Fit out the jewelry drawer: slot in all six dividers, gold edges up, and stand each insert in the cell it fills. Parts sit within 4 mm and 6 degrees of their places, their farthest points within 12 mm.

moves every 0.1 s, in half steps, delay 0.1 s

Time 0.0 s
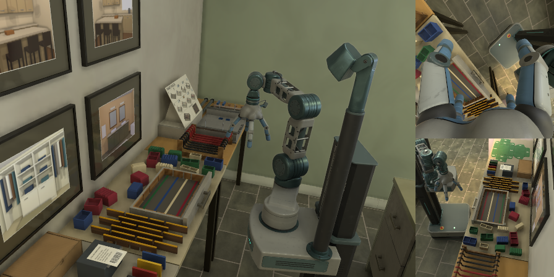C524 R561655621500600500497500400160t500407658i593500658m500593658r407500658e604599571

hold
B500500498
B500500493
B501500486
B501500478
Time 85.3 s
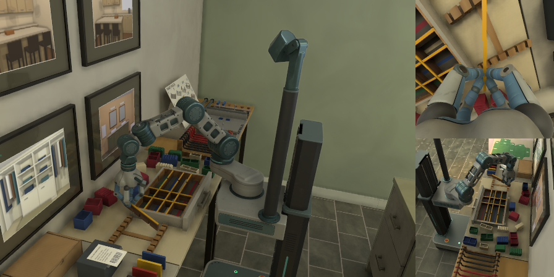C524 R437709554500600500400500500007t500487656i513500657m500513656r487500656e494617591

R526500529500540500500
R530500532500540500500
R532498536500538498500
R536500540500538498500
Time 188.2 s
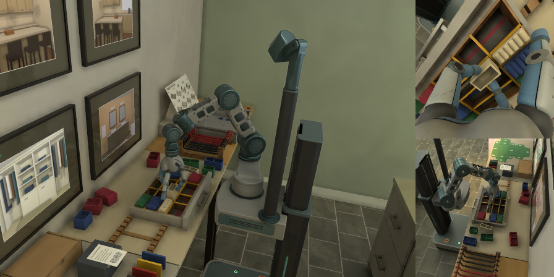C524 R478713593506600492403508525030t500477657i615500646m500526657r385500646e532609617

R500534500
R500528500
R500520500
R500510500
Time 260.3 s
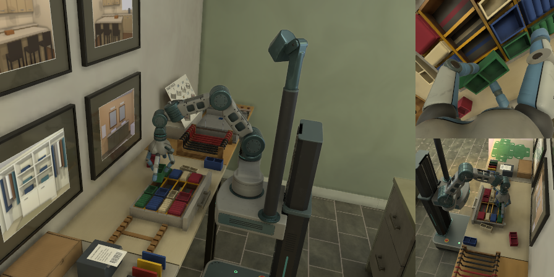C524 R459707623500600500401500511039t500471657i615500645m500529657r385500646e525613626

R496512494498516502500
R500518498498508500500
R500518500
R500512500
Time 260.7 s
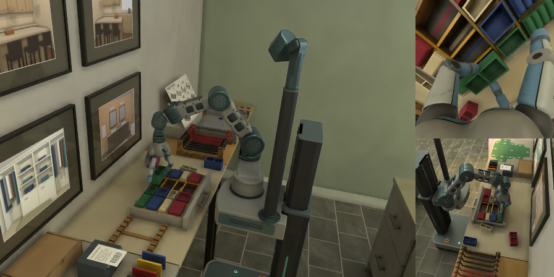C524 R458710622500600500403500525039t500471657i615500645m500529657r385500646e524614625

hold
hold
hold
R500502500
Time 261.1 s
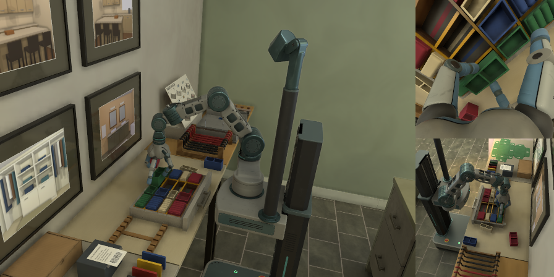C524 R458711622500600499403500525039t500471657i615500645m500529657r385500646e523614625

R500508500
R500522500
R500532500
R500538500
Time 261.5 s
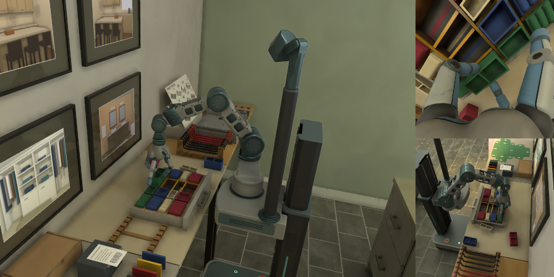C524 R458713622500600499403500525039t500471657i615500645m500529657r385500646e522615625

R500538500e492520498
R500526500
R500514500
hold
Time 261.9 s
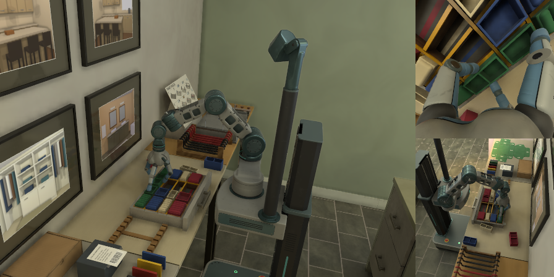C524 R458721622500600499403500525039t500471657i615500645m500529657r385500646e520619625

hold
hold
Rt500501499m500498499
Rt500501500m500501500r499500500
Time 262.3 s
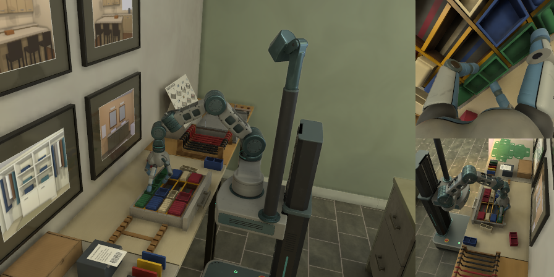C524 R458721622500600500403500525039t500471657i615500645m500529657r385500645e520619625

R500498500t500498500m500502500r499500500
Rt500496500m500504500r501500500
R500494502r502500501
R500490502r501500500
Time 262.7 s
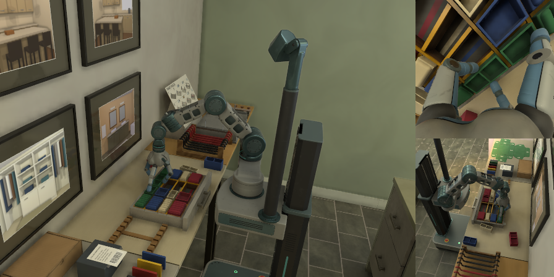C524 R458721622500600500403500525045t500468657i615500645m500532658r384500645e520619625

R500480500i502500498r498500498
R500472498i506500496r494500495
R500474500i507500495r493500495
R500482500i506500495
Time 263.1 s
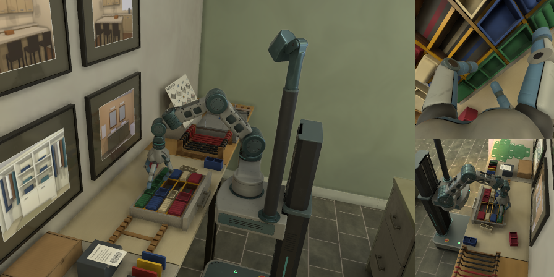C524 R458716622500600499403500525048t500467657i618500643m500533658r382500643e521617625

R500492500i504500496r496500497
Rr498500498
Rr498500498
Ri501500499
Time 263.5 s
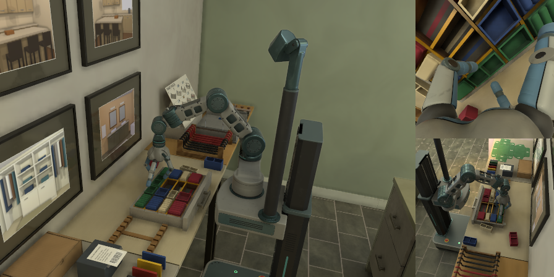C524 R458715622500600499403500525048t500467657i623500639m500533658r377500639e522616625

hold
Rt500504501i496500504m500500501r504500503
Rt500517502i479500516m500494502r526500518
Rt500539497i439500530m500495508r561500530
Rt500555485i416500526m500494509r583500526
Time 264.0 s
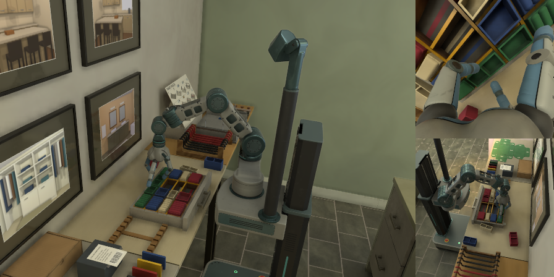C524 R458715622500600499403500525036t500476659i613500647m500531659r388500648e522616625

Rt500546482i422500515m500495507r576500514
Rt500526486
Rt500512491m500497500
Rt500504497i495500499m500498500r509500498
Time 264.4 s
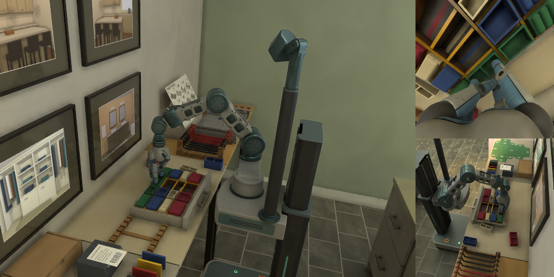C524 R458715622500600499403500525000t500521648i532500669m500532669r469500669e522616625

Rt500500499i493500493m500488492r507500493
Rt500490505i492500478m500488478r507500479
Rt500481509i493500466m500490465r508500463
Rt500481508i498500463m500494461r501500462
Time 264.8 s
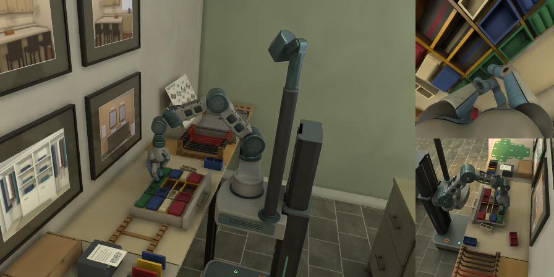C524 R458715622500600499403500525000t500518649i520500658m500528660r481500658e522616625

Ri502500474m500494473r497500477
Ri501500489m500498484r497500490
Rt500497501i503500497m500500493r497500497
Rt500498501i501500497r499500496
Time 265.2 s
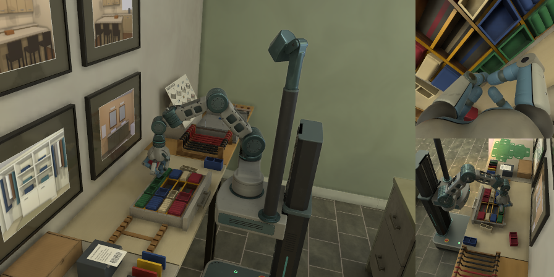C524 R458715622500600499403500525002t500501657i520500627m500522627r480500628e522616625

Rt500492501m500497502
Rm500496502
Rt500493500
Rt500493500m500496502
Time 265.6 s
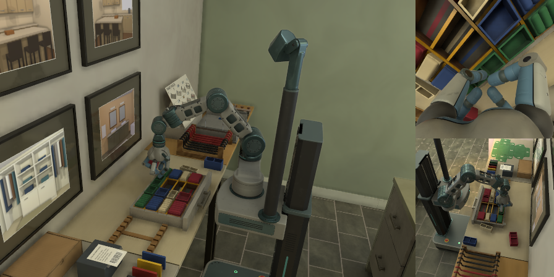C524 R458715622500600499403500525006t500494658i521500625m500519627r480500625e522616625

Rt500493500m500496501
Rt500493500m500496501
Rt500493500m500496501
Rm500496501
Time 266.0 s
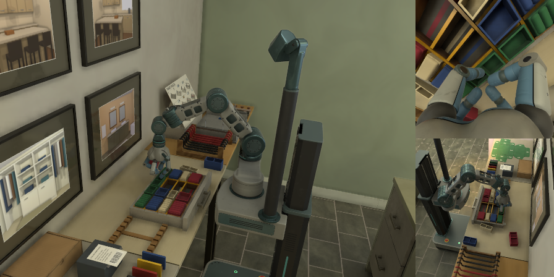C524 R458715622500600499403500525010t500486657i521500625m500515628r479500624e522616625

Rm500496501
Rm500496501
Rm500496501
Rm500496501
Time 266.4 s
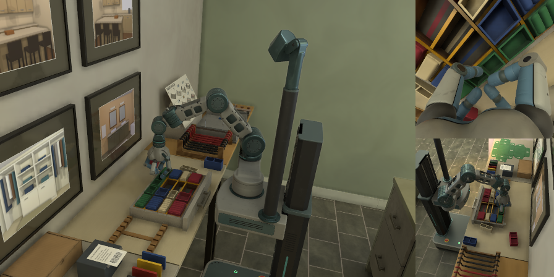C524 R458715622500600499403500525010t500482657i521500625m500510630r479500624e522616625

Rm500496501
Rm500493501
R502500504500502500500m500493501
R506500508m500493500
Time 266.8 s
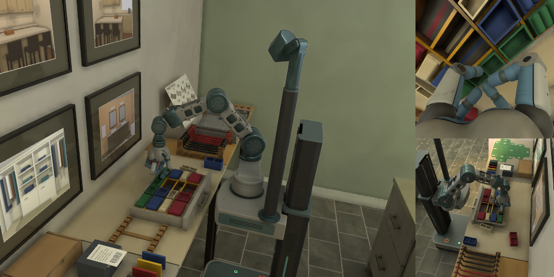C524 R458715622500600499403500525004t500482657i521500625m500505631r479500624e522616625

R519500521500502500500m500495501
R534500536500504500500m500498503
R551500555500506500500m500500504
R564498571500508500500m500501505
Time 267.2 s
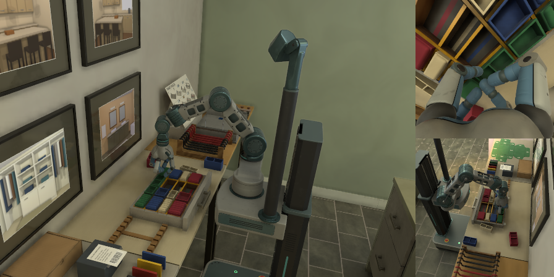C524 R463715627500600499404500527000t500482657i521500625m500499633r480500624e525615627

R574498580500510500500m500502505
R576500582500512500500m500502505
R576500582502512500500m500503505e561492519
R574500582502510498500m500503505
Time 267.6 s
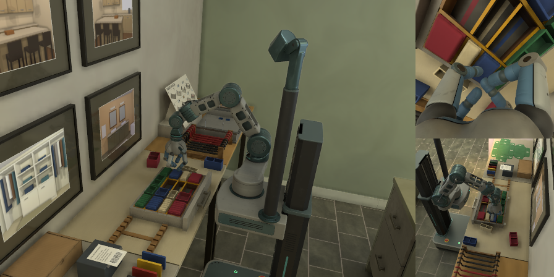C524 R478715644499600499406500535001t500482657i521500625m500502639r479500624e537611632

R570504574500508498500m500503505
R557510563500508498500m500503505
R541518546500506500500m500504505
R526522529m500504505
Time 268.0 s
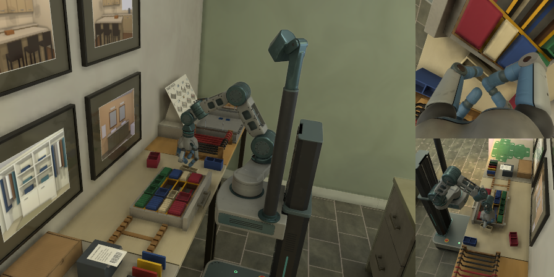C524 R492716659500600500408500540005t500482657i521500625m500505645r479500624e546610636

R513520513m500504505
R504512504m500504504
Rm500504504
Rm500504504
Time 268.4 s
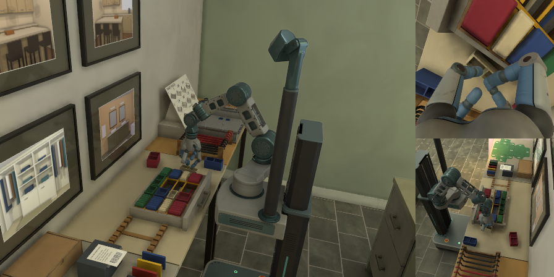C524 R494720661500600500409500541009t500482657i521500625m500510650r479500624e547611638

R500500500m500504504
Rm500504504
Rm500505504
R498502500m500502501
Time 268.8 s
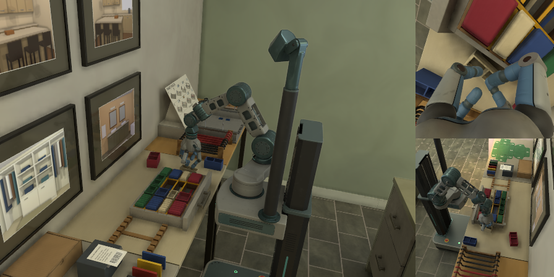C524 R494720661500600500409500541014t500482657i521500625m500515655r479500624e547611638

R498506500m500502501
R498514502m500501501
R500524500
R500528500m500501501
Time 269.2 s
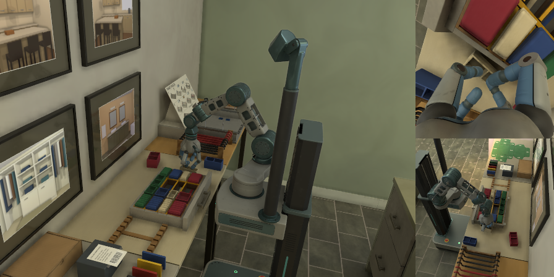C524 R494722662500600500409500541017t500482657i521500625m500517657r479500624e546612639

R500520500
R502510500
hold
hold
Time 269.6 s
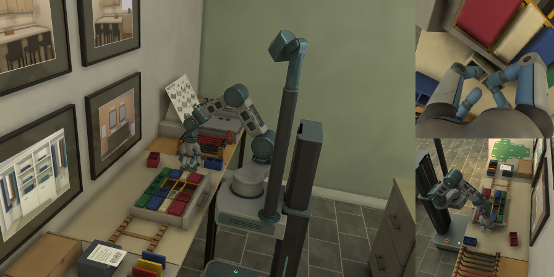C524 R494725662500600500409500541017t500482657i521500625m500518658r479500624e544613640

hold
Rt500503501m500497500
hold
Rt500503500
Rt500504500m500497500
Rt500504500
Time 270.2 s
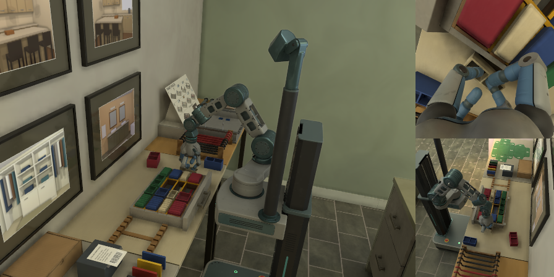C524 R494725662500600500409500541012t500484658i521500625m500515658r479500624e544613639

Rt500505499m500497500
Rt500505498
Rm500497500
Rm500496499
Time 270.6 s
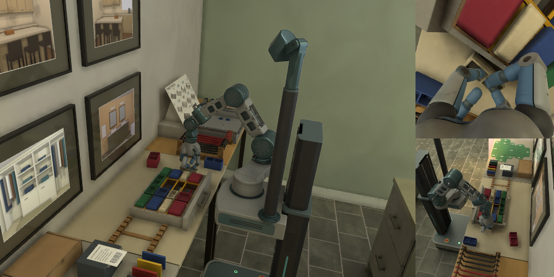C524 R494725662500600500409500541004t500490657i521500625m500513658r479500624e544613639

Rt500503500
Rt500504499m500495498
Rt500505499m500495497
Rt500505498m500494497
R498496500500502500500t500505497
R500488500t500504497
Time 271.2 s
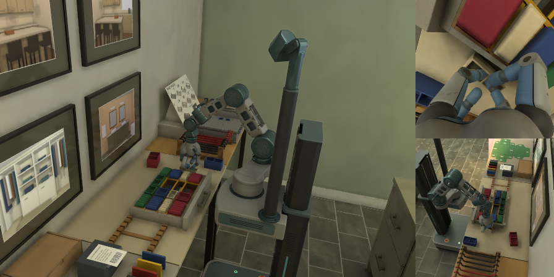C524 R494725662500600500409500541000t500492657i521500625m500512658r479500624e544613639

R500470498500506500500
R500444496500514500500
R497428490500524500500
R497424484500534498500
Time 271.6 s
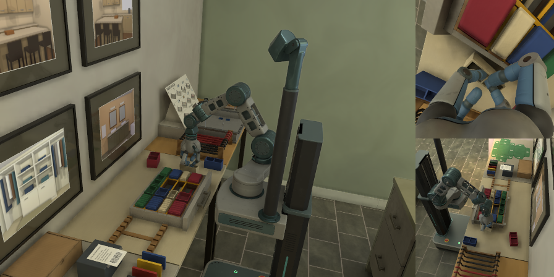C524 R494719661500600500411500545000t500492657i521500625m500512658r479500624e547611638

R495440476500538498500
R490466466500538500500e511496481
R490488456500538500500
R489496447500540500500
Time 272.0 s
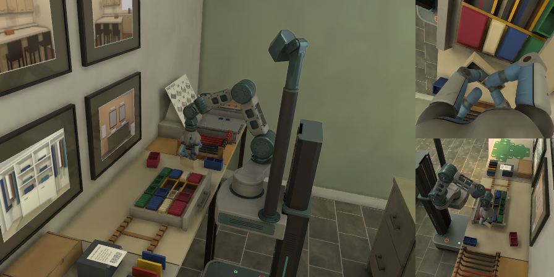C524 R493707656500600500426500567000t500492657i521500625m500512658r479500624e552607634

R485498439500540500500
R482500433500540500500
R484500427498538500500
R484500425498538500500
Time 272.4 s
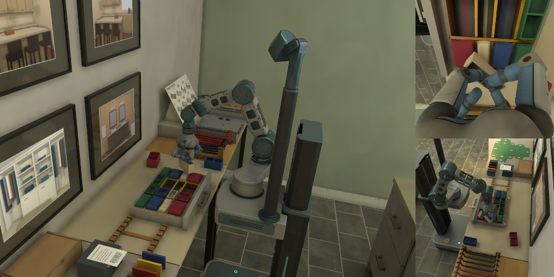C524 R490706644500600501448499585000t500492657i521500625m500512658r479500624e551606630

R484500427500540500500
R482500429500540500500
R484500435498540500500
R487498443498540500500e493508480
